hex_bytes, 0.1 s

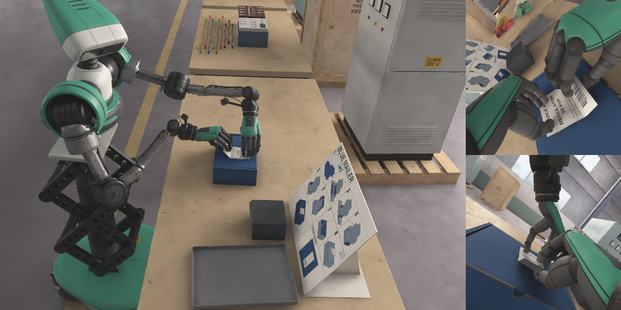R 8 907 1380, 63 78 -1, 78 -63 -3, 11, tips 16 34 124, 21 59 125, 4 59 125, -12 58 121, -28 59 110. L 81 920 1380, 1 100 -2, 1 2 100, 30, tips 14 -24 124, 21 -69 126, 4 -69 125, -13 -70 122, -27 -72 110. Base. Camera 1012, 2 56 83, 100 -4 0

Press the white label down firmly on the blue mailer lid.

8027F580A9017FB805CA0800800800800800800800800800800800800800800800800800800800800800B11800800800800800800800800800800800800800800800800800800
